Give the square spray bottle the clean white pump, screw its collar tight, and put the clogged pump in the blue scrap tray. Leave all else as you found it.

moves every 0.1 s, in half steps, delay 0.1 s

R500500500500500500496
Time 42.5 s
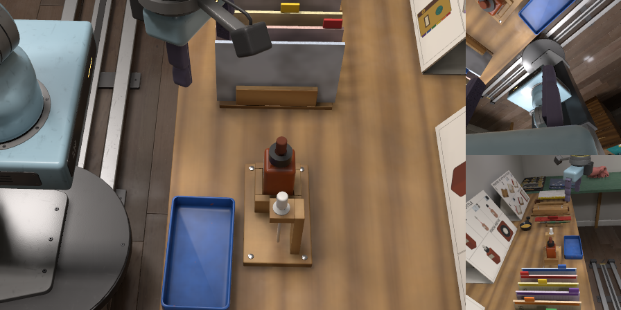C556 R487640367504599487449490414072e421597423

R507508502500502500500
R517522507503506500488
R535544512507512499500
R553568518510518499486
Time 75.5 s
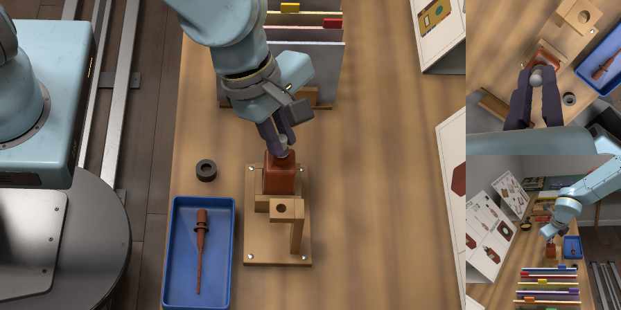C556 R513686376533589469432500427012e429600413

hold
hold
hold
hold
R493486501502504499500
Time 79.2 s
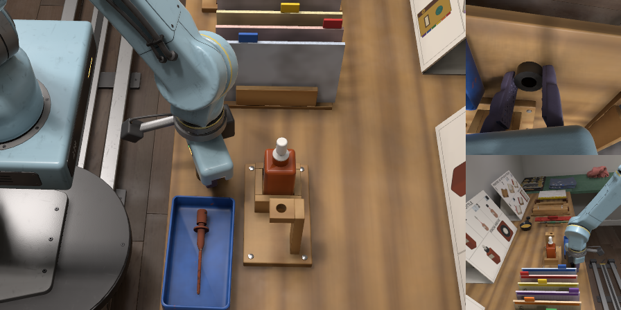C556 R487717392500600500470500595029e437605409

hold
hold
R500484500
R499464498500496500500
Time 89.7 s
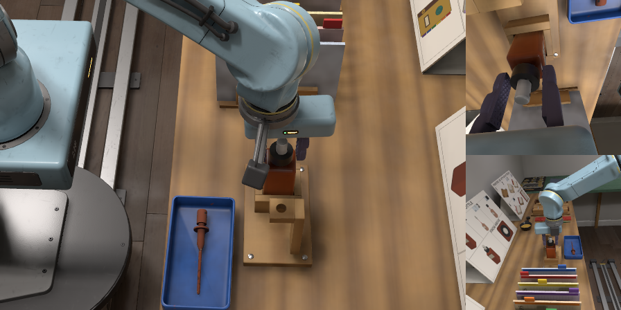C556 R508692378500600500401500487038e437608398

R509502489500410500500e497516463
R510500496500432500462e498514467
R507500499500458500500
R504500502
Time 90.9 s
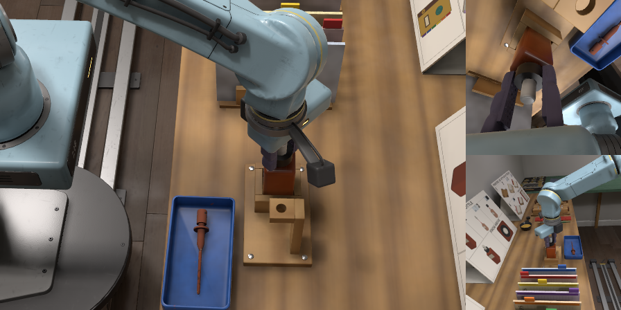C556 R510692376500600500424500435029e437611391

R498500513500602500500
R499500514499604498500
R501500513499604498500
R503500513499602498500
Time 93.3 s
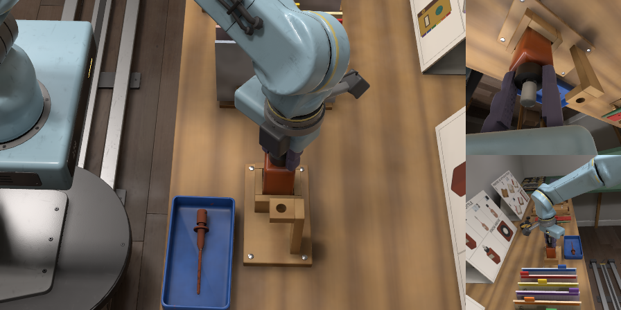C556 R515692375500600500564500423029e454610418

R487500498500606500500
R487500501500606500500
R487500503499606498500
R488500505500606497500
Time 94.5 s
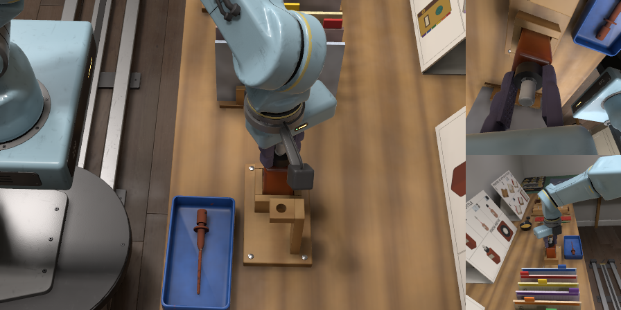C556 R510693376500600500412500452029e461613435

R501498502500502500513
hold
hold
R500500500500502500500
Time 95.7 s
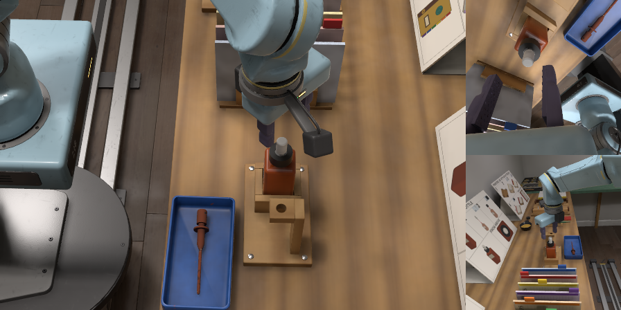C556 R509678375504600497430501428050e453608435

R491452502474426480504
R493454504473430481500
R492458507473436484500
R494470505478454490500
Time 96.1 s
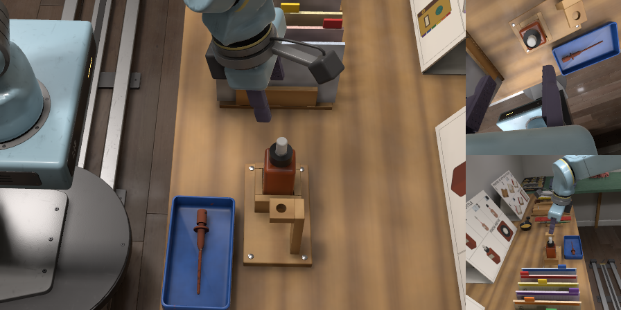C556 R507667376524596487479492403058e434600433

R497482503485472495500
R501492502
R501498502500498500503
hold
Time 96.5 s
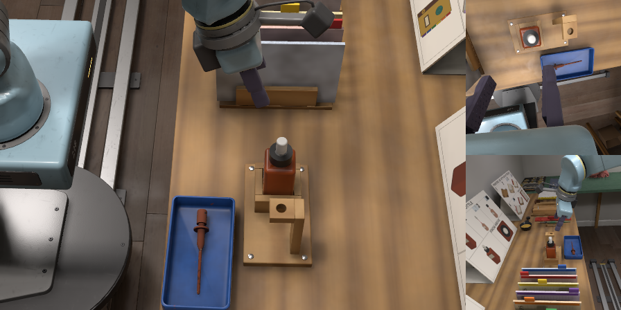C556 R506662377533593483502481402058e426597433

hold
hold
hold
hold
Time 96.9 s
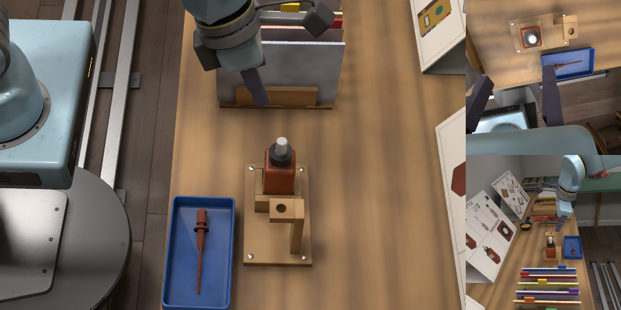C556 R507662377533593483502481402061e426597433

hold
hold
hold
hold
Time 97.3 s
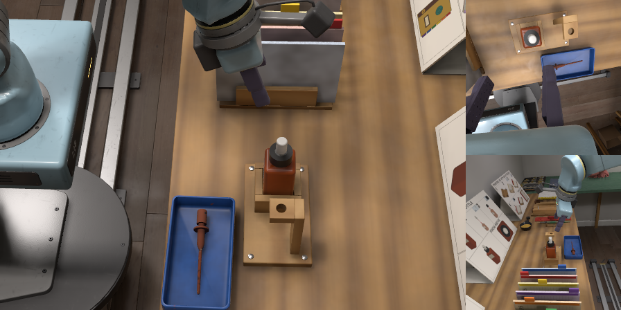C556 R507662377533593483502482402061e426597433

done
